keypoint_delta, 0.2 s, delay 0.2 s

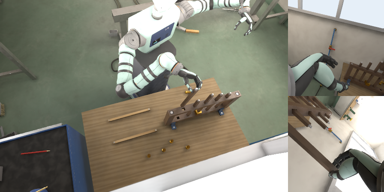R 250 753 378, 22 9 -97, 98 -1 22, 11, tips 10 26 105, 18 49 103, 3 51 103. L 622 841 841, -54 50 -68, -79 0 62, 56, tips 13 -5 104, 18 -74 106, 4 -74 105. Base. Camera 1224, 1 91 42, 100 -1 0

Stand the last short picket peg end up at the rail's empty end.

R502512501508481501486480496t501512497i499494498m500497499 L500500500504500498497500503t500500500i500500500m500500500 B500500500
